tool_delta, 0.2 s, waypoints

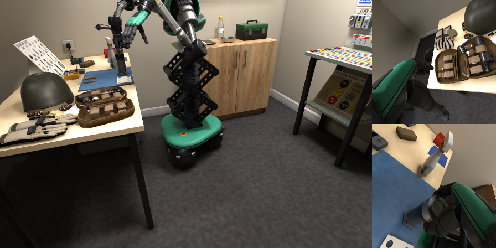R -461 300 1477, 0 100 -1, -29 1 96, 53, tips 15 13 125, 24 82 125, 6 82 125, -10 43 56, -22 42 50. L -238 175 1047, 0 100 -1, 69 1 73, 96, tips 15 12 123, 21 -106 124, 4 -106 125, -12 -107 122, -28 -104 102. Base. Camera 1207, -3 51 86, 100 5 0

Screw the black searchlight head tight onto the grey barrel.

R501499498500500506501t500499500i500501500m500501500r500500500l500500500 L500500500500500500500 B500500500
